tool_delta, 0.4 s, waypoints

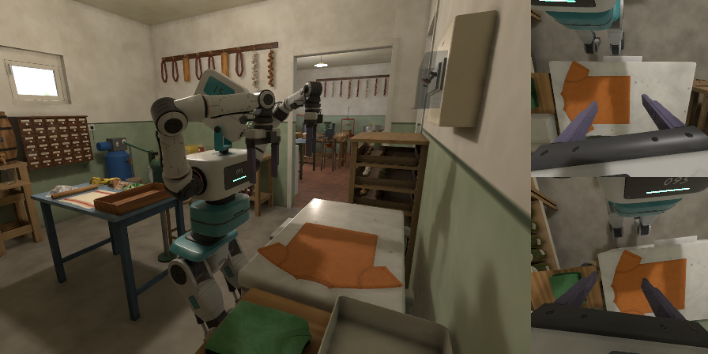R -7 220 888, 0 100 0, 67 0 74, 103. L 197 169 1132, 0 100 0, 31 0 95, 103. Base. Camera 1388, 0 24 97, 100 1 0

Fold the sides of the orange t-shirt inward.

R507523549500500542490 L502517567500500468490 B500500500
